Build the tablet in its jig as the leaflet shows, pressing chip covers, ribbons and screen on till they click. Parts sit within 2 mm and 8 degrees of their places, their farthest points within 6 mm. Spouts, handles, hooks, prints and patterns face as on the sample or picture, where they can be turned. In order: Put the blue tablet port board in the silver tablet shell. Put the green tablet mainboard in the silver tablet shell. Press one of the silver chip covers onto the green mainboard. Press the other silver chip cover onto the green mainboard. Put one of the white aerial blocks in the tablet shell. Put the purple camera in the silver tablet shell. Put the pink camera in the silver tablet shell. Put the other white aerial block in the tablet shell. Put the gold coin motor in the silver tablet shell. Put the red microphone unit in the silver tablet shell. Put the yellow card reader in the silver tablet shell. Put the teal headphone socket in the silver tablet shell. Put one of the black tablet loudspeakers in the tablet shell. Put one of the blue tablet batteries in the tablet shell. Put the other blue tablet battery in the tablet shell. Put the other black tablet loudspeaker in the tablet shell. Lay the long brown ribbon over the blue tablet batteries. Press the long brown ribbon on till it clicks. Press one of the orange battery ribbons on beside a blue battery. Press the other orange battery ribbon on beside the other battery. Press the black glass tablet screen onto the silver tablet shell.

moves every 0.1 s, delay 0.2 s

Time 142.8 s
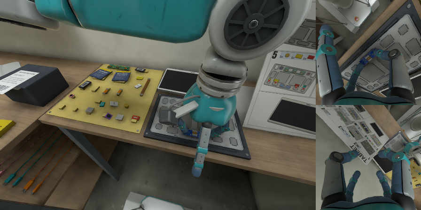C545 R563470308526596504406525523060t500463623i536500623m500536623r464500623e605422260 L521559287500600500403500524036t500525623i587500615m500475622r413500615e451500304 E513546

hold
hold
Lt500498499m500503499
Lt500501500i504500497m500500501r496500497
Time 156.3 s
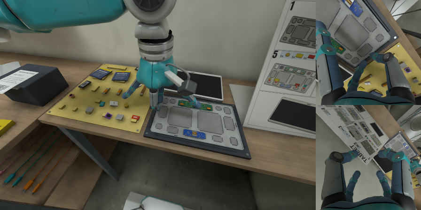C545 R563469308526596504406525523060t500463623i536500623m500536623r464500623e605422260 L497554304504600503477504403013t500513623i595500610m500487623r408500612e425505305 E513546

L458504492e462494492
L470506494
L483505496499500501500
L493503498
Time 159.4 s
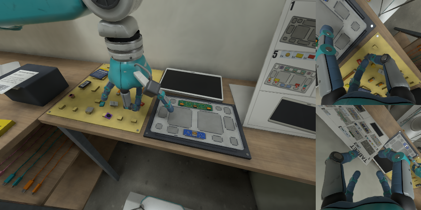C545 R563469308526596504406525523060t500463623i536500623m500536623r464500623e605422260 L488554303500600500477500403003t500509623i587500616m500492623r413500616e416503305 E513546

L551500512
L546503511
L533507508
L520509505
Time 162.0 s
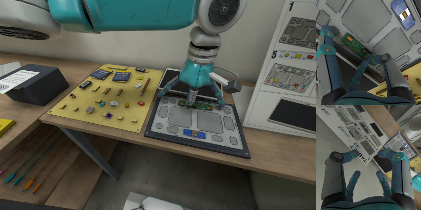C545 R563469308526596505406525523060t500463623i536500623m500536623r464500623e605422261 L522560313500600502476502403003t500509622i587500616m500492622r413500616e450503304 E513546

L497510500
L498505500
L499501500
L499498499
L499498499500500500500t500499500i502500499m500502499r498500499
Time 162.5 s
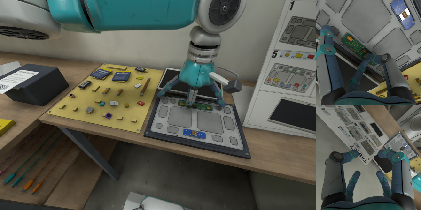C545 R563469308526596504406525523060t500463623i536500623m500536623r464500623e605422260 L522559312500600501476501403003t500509622i587500616m500492622r413500616e450503303 E513546

Lt500502500i506500496m500498499r494500495
Lt500504500i508500494m500495500r491500493
Lt500505501i507500494
hold
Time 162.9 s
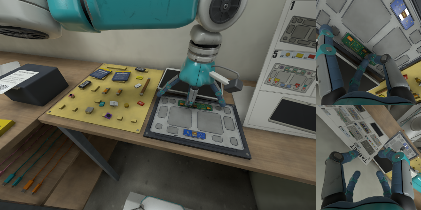C545 R563469308526596504406525523060t500463623i536500623m500536623r464500623e605422260 L522559312500600501477501403004t500509623i589500614m500492623r411500614e450503303 E513546

Lt500501500
hold
hold
L496491499e496494504
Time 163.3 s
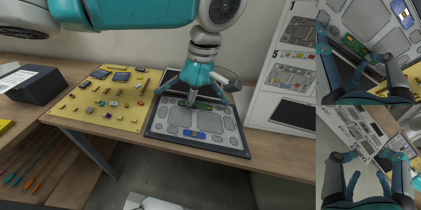C545 R563469308526596504406525523060t500463623i536500623m500536623r464500623e605422260 L522559312500600501477501403012t500513623i596500609m500487623r404500608e450503303 E513546

L489485499
L474486497500499500500
L460492495500498500500
L453496495500498500500
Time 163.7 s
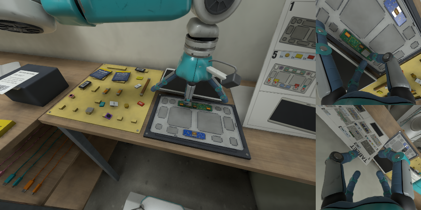C545 R563469308526596504406525523060t500463623i536500623m500536623r464500623e605422260 L518556312500600501477501403012t500513623i596500608m500487623r404500608e447501305 E513546

L450498495
L449498495499498500500
L449499495
L450499495500498500500e450495493
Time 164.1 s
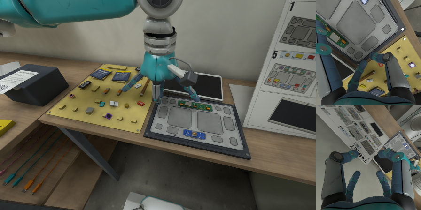C545 R563469308526596504406525523060t500463623i536500623m500536623r464500623e605422260 L497554310500600501479501402012t500513623i596500608m500487623r404500608e428503306 E513546

L450499495
L449499494500498500500
L451499494
L453501495500498501500
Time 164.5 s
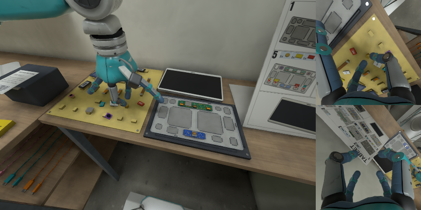C545 R563469308526596504406525523060t500463623i536500623m500536623r464500623e605422260 L475554308501600501482501402012t500513623i596500608m500487623r404500608e405501303 E513546

L456502496
L467505497499499500500
L478507497
L490504498500499500500
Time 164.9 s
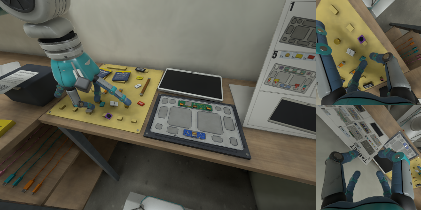C545 R563469308526596504406525523060t500463623i536500623m500536623r464500623e605422260 L455555306500600501485501401012t500513623i596500608m500487623r404500608e385497294 E513546

hold
hold
L500502500
L500506500
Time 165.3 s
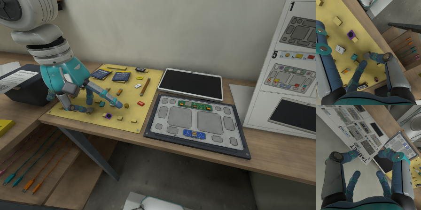C545 R563469308526596504406525523060t500463623i536500623m500536623r464500623e605422260 L451557305500600500486500401012t500513623i596500608m500487623r404500608e380496291 E513546

L500506499
L500503499
hold
hold
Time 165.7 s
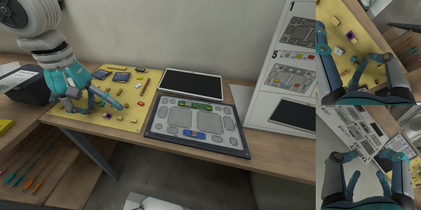C545 R563469308526596504406525523060t500463623i536500623m500536623r464500623e605422260 L451559305500600500485500401012t500513623i596500608m500487623r404500608e380497290 E513546

Lt500496500m500504500
hold
Lt500495500m500505500
Lt500495500m500501500
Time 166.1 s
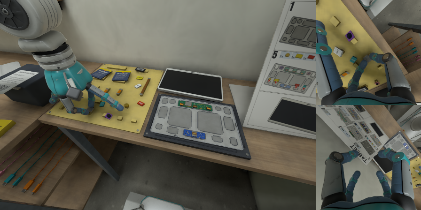C545 R563469308526596504406525523060t500463623i536500623m500536623r464500623e605422260 L451560305500600500486500401009t500511623i596500608m500488623r404500608e381497290 E513546

Lt500498499i499500501m500505497r501500501
Lt500498498i498500502m500507496r503500502
Lt500497498i497500503m500509496r504500503
Li496500503m500506498r504500503
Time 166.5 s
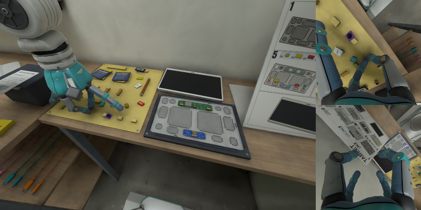C545 R563469308526596504406525523060t500463623i536500623m500536623r464500623e605422260 L451559305500600500486500401006t500508623i596500609m500489624r404500609e381497290 E513546

Li495500504r505500504
Li495500504
Li496500503r505500503
L500499499i496500503r504500502
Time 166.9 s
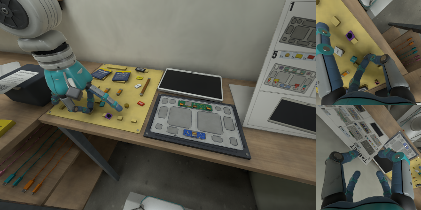C545 R563469308526596504406525523060t500463623i536500623m500536623r464500623e605422260 L451559305500600500486500401003t500508623i591500612m500492623r409500613e381497290 E513546

L500493499
L504486500
L519485501500501500500
L536488501500502500500
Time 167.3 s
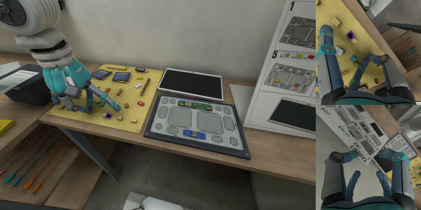C545 R563469308526596504406525523060t500463623i536500623m500536623r464500623e605422260 L451558305500600500486500401003t500508623i587500616m500492623r414500616e381496291 E513546

L546493502
L550496502500501500500
L552498502500502500500
L552498502501502500500e551506516
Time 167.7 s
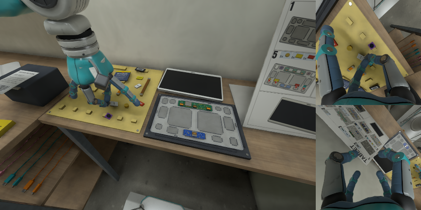C545 R563469308526596504406525523060t500463623i536500623m500536623r464500623e605422260 L467554306500600500484500401003t500508623i587500616m500492623r414500616e392499298 E513546

L551499502e550503513
L551499502500501500500
L551498502500502499500
L551498502500502499500
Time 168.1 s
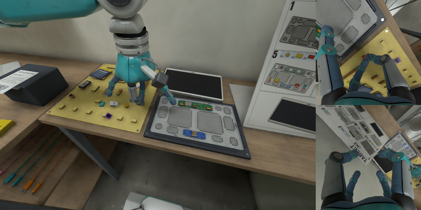C545 R563469308526596504406525523060t500463623i536500623m500536623r464500623e605422260 L490554308500600501481501402003t500508623i587500616m500492623r414500616e415503305 E513546

L551499501500502500500
L550499501
L549500502501502499500
L544502502
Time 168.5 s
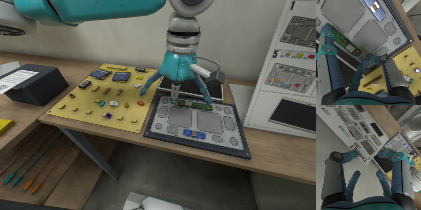C545 R563469308526596504406525523060t500463623i536500623m500536623r464500623e605422260 L513554309499600500479500402003t500508623i587500616m500492623r414500616e438502306 E513546

L531506501
L518509500
L508506500
L502501500500501500500
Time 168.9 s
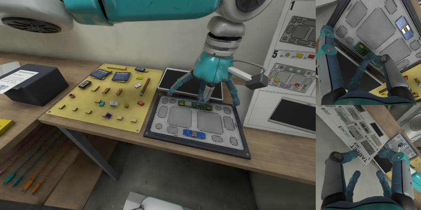C545 R563469308526596504406525523060t500463623i536500623m500536623r464500623e605422260 L530556310500600501477501403003t500508623i587500616m500492623r414500616e457500302 E513546

hold
L499499499
hold
hold
L500500499
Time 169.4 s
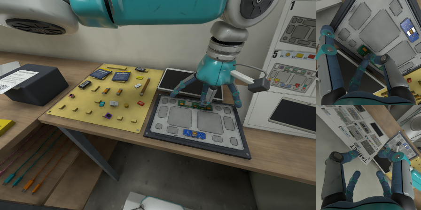C545 R563469308526596504406525523060t500463623i536500623m500536623r464500623e605422260 L531557310500600501476501403003t500508623i587500616m500492623r414500616e459501301 E513546

L500501499500500499500
L500502499
L499501500
hold
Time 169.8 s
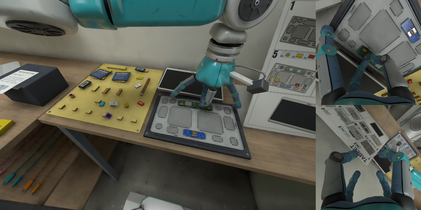C545 R563469308526596504406525523060t500463623i536500623m500536623r464500623e605422260 L531558310501600501476501403003t500508623i587500616m500492623r414500616e459501301 E513546

hold
L500499499
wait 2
L500499499
L500500499
L499502500
L499505500
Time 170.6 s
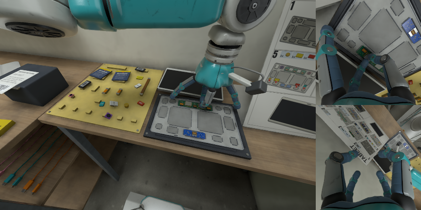C545 R563469308526596504406525523060t500463623i536500623m500536623r464500623e605422260 L531559310501600501476501403003t500508623i587500616m500492623r414500616e459501301 E513546

L498507500
L498510500
L498513500
L497515500
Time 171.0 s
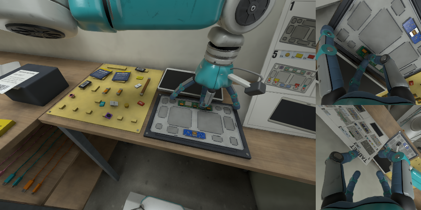C545 R563469308526596505406525523060t500463623i536500623m500536623r464500623e605422260 L531559310501600501476501403003t500508623i587500616m500492623r414500616e459502301 E513546

hold
L497516500
hold
hold
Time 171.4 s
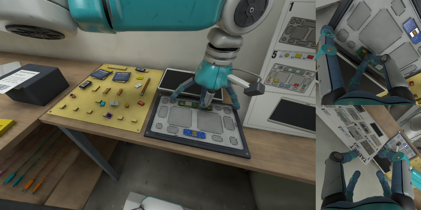C545 R563469308526596505406525523060t500463623i536500623m500536623r464500623e605422261 L531560310502600501476502403003t500508622i587500616m500491622r414500616e459502301 E513546

hold
L498509500
L498505500
L499501500
L499498499t500497499
L499498499t500499499i502500498m500503498r498500499
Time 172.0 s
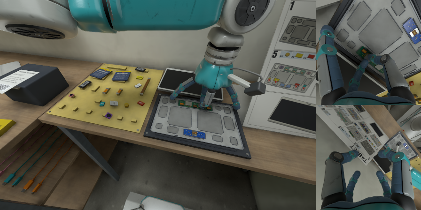C545 R563469308526596505406525523060t500463623i536500623m500536623r464500623e605422260 L531559310501600501476501403003t500508623i587500616m500491623r414500616e458502301 E513546

Lt500502500i507500495m500499500r493500496
Lt500505500i509500493m500496500r493500495
Lm500495500r493500495
Li504500496r496500497
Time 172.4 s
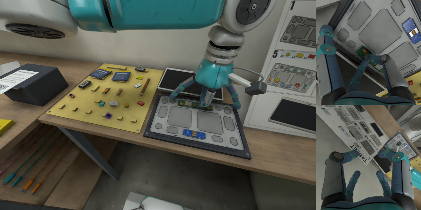C545 R563469308526596504406525523060t500463623i536500623m500536623r464500623e605422260 L531559310501600501476501403003t500508623i588500614m500492623r411500614e458502301 E513546

Li502500498
hold
hold
L498492501500504500500r498500498e497493504
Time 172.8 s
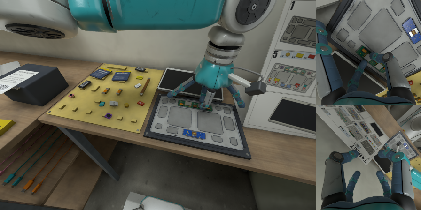C545 R563469308526596504406525523060t500463623i536500623m500536623r464500623e605422260 L531559310501600501476501403013t500513623i596500609m500487623r406500610e458502301 E513546

L495486502500509500500
L491488504500513500500
L487493506500517500500r497500497
L485495507500518500500
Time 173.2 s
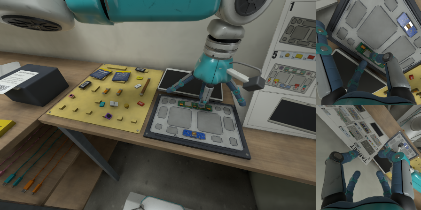C545 R563469308526596504406525523060t500463623i536500623m500536623r464500623e605422260 L529556311501600501468501405013t500513623i596500608m500487623r406500610e457500302 E513546

L485496507500518500500
L485497507500519500500
L484498507500519500500
L484498508500518500500
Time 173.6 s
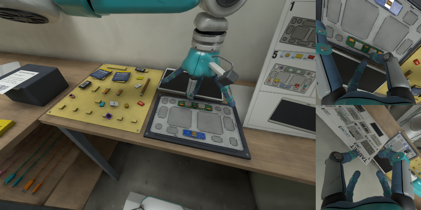C545 R563469308526596504406525523060t500463623i536500623m500536623r464500623e605422260 L523554314501600500443501418013t500513623i596500608m500487623r406500610e451498305 E513546

L484499508500518500500
L485499507500518500500
L485499507500518500500
L484498507501518500500
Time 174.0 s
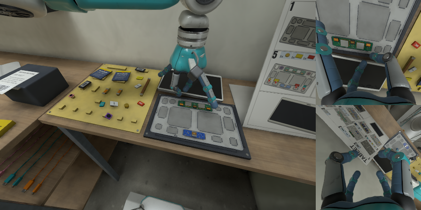C545 R563469308526596504406525523060t500463623i536500623m500536623r464500623e605422260 L516554318501600500422501437013t500513623i596500608m500487623r406500610e445496308 E513546

L484498507501518500500
L485499507500518500500
L485499507500519501500
L484499508500519501500
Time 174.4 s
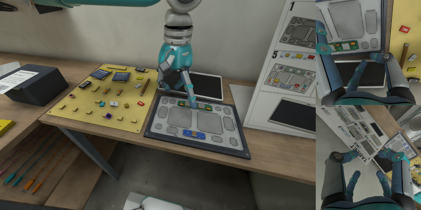C545 R563469308526596504406525523060t500463623i536500623m500536623r464500623e605422260 L509554321501600501408501461013t500513623i596500608m500487623r406500610e438495309 E513546

L484499508500518500500
L485499507500518500500e486492503
L485498507500518500500
L485498508500518500500
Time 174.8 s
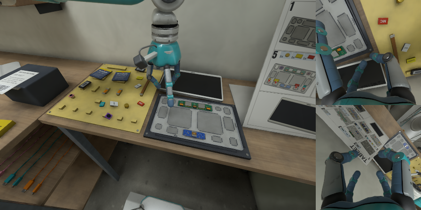C545 R563469308526596504406525523060t500463623i536500623m500536623r464500623e605422260 L502554325501600500401501488013t500513623i596500608m500487623r406500610e432493311 E513546

L484499507500519500500
L484499507500519500500
L485499507501518500500
L485499507501518500500
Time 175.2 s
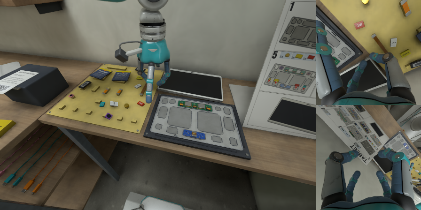C545 R563470308526596504406525523060t500463623i536500623m500536623r464500623e605422260 L495554328501600500401501517013t500513623i596500608m500487623r406500610e426490312 E513546

L484499508500518500500
L484500507500518500500
L485501507500518500500
L485501507500519500500
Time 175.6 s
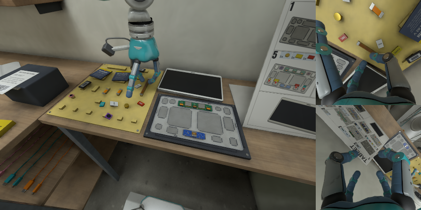C545 R563470308526596504406525523060t500463623i536500623m500536623r464500623e605422260 L489554332501600501410500543013t500513623i596500608m500487623r406500610e420488312 E513546

L485502507500518501500
L489507505500515501500
L493510503500511500500
L497507501
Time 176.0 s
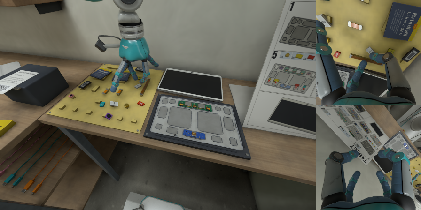C545 R563470308526596504406525523060t500463623i536500623m500536623r464500623e605422260 L482556335500600500425500566013t500513623i596500608m500487623r406500610e416487311 E513546

hold
L500499499501500500500
L500498499
L500498499500500500500
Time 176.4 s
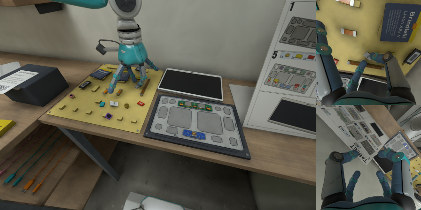C545 R563470308526596504406525523060t500463623i536500623m500536623r464500623e605422260 L481559336500600500430500571013t500513623i596500608m500487623r406500610e415488311 E513546

L500499499
L500502499
L500506499
L500505499
L500503500
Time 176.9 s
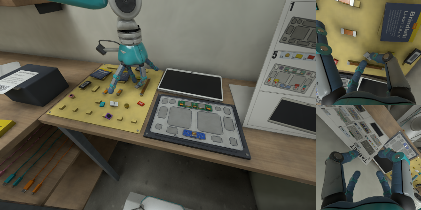C545 R563470308526596504406525523060t500463623i536500623m500536623r464500623e605422260 L481559336500600501430500571013t500513623i596500608m500487623r406500610e415489311 E513546

hold
L500499499
Lt500496500m500503500r498500498
Lm500504500
